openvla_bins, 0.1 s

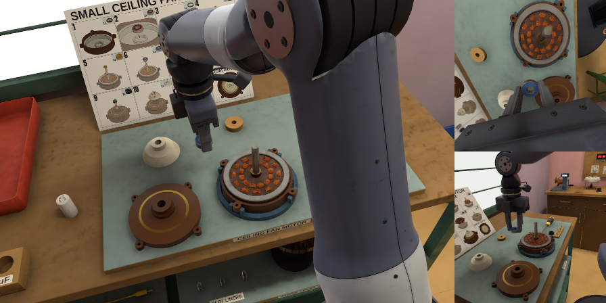R -46 -26 747, 8 67 74, 29 69 -66, 34. Base. Camera 674, -8 -68 -73

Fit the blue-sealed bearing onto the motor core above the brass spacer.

144 127 120 128 128 128 0 128 128 128
